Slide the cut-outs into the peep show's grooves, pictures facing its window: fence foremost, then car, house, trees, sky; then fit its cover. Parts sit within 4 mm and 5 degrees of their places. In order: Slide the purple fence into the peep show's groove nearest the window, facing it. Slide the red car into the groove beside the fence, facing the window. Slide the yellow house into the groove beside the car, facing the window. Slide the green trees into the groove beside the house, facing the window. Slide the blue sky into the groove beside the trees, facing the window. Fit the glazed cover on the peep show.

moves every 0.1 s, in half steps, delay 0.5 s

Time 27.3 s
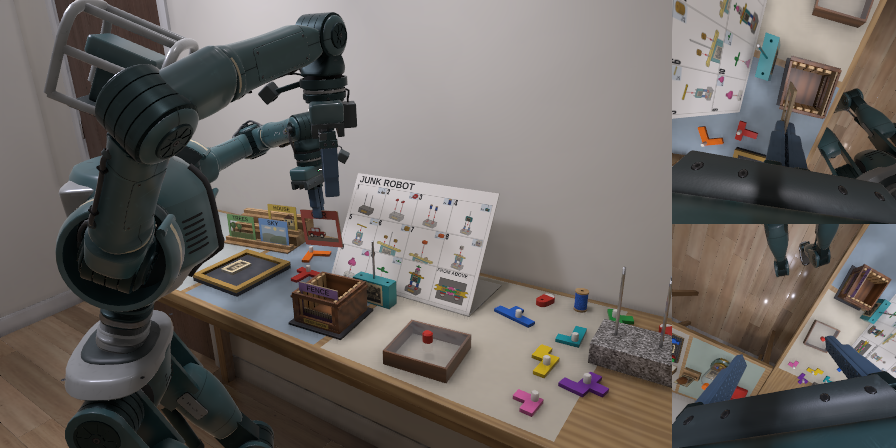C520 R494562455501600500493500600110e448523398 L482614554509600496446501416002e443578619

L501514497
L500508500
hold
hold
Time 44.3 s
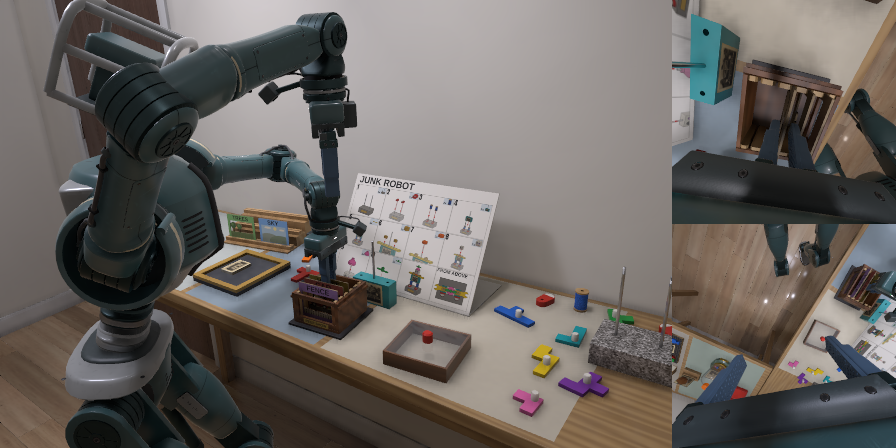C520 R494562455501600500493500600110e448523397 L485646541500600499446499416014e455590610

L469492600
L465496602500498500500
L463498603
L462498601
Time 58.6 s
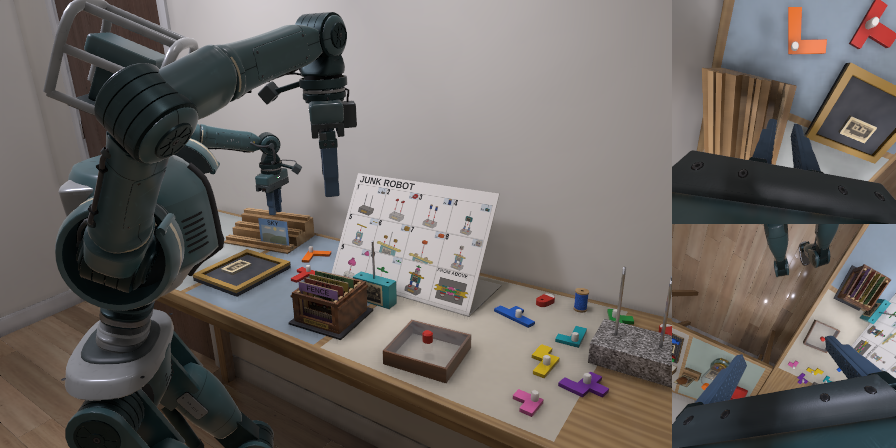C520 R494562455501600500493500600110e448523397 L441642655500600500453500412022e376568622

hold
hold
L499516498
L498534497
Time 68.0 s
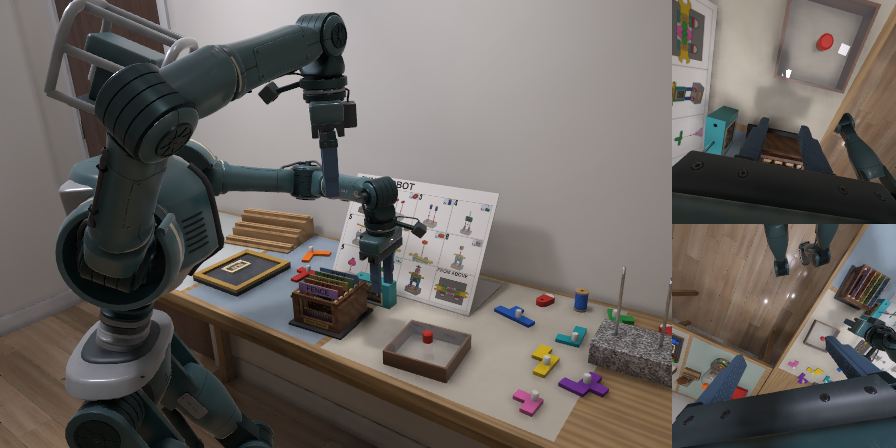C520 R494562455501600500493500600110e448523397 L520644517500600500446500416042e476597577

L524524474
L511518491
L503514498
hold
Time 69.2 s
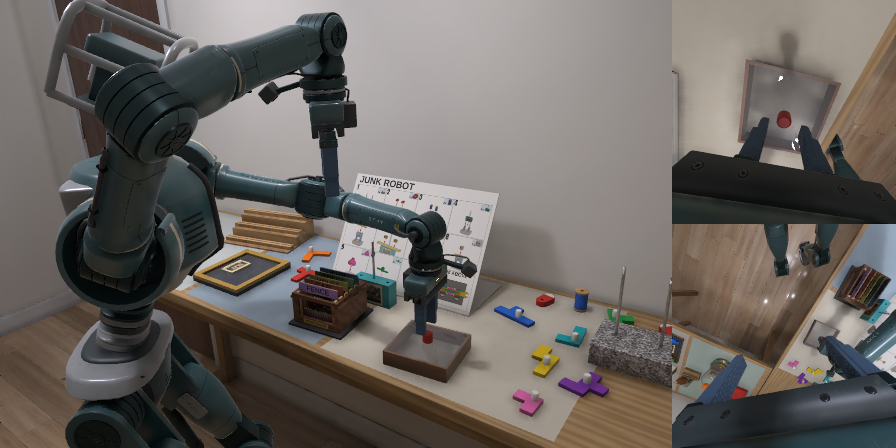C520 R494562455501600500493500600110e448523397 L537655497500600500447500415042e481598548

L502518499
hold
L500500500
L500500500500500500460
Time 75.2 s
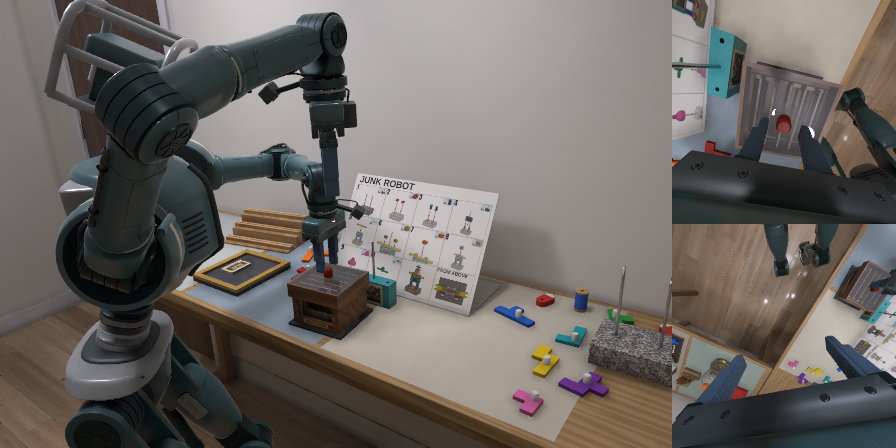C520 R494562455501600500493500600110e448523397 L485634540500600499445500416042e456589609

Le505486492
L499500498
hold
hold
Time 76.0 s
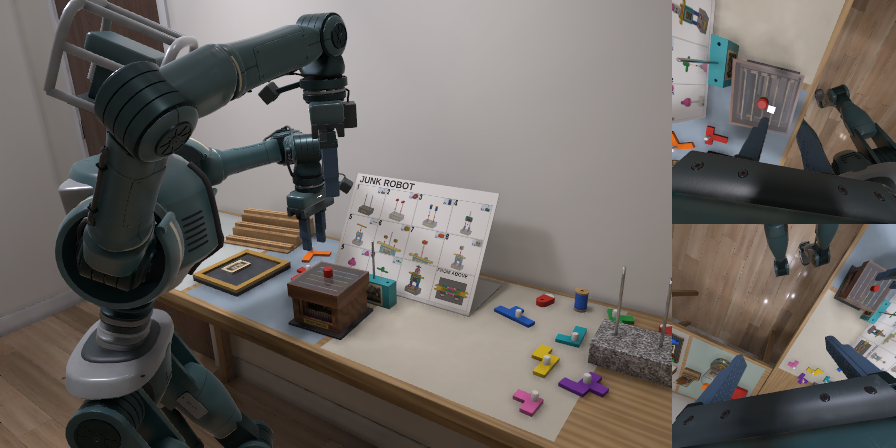C520 R494562455501600500493500600110e448523397 L479620532500600500445500416042e462579604

hold
hold
hold
hold
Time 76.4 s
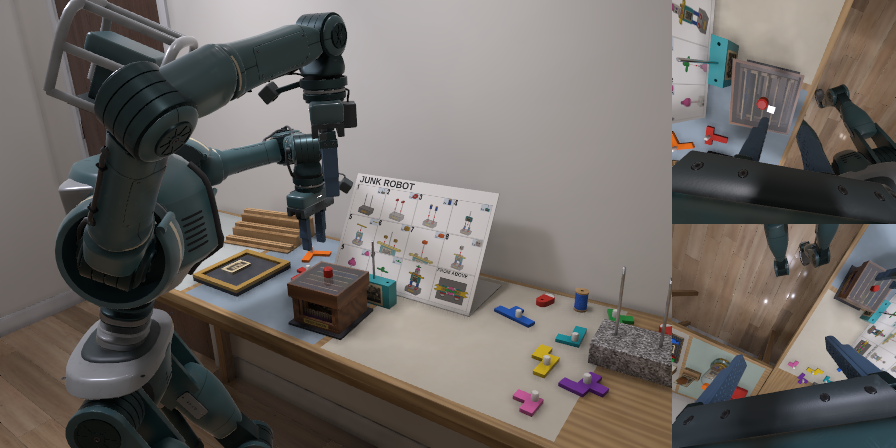C520 R494562455501600500493500600110e448523397 L479620532500600500445500417042e462579604

hold
hold
hold
hold
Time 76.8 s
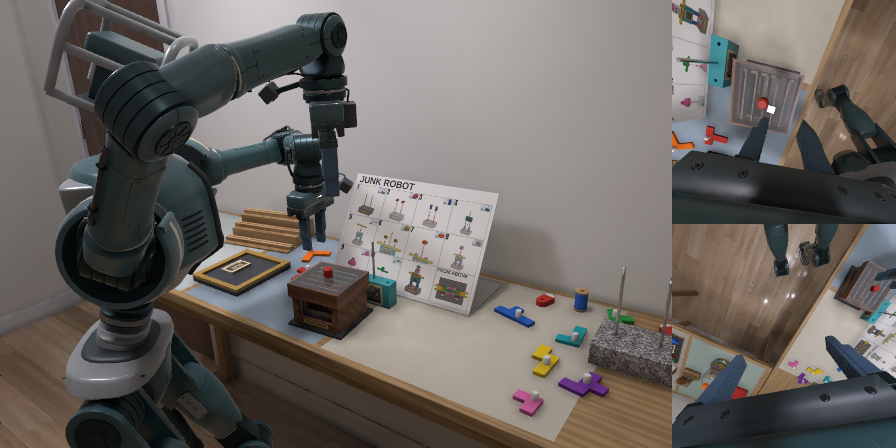C520 R494562455501600500493500600110e448523397 L479620532500600500445500417042e462579604

done
